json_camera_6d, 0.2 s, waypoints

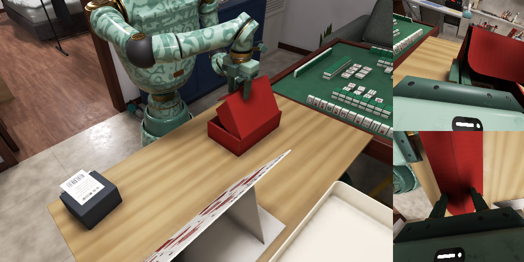R 142 -132 869, 5 75 66, 69 45 -57, 54. L 249 -149 977, 68 61 -41, -73 46 -51, 2. Base. Camera 1442, -5 -76 -65
{"right": {"position": [0.142, -0.132, 0.869], "rotation": [0.720, -0.482, 0.499, 0.692, 0.448, -0.566], "gripper": 0.054}, "left": {"position": [0.249, -0.149, 0.977], "rotation": [0.124, -0.642, -0.756, -0.727, 0.460, -0.510], "gripper": 0.002}, "base": [0.000, 0.000, 0.000]}

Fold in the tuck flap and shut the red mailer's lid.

{"right": {"position": [0.146, -0.122, 0.871], "rotation": [0.727, -0.477, 0.494, 0.685, 0.446, -0.577], "gripper": 0.043}, "left": {"position": [0.249, -0.149, 0.977], "rotation": [0.129, -0.642, -0.756, -0.728, 0.456, -0.512], "gripper": 0.000}, "base": [0.000, 0.000, 0.000]}
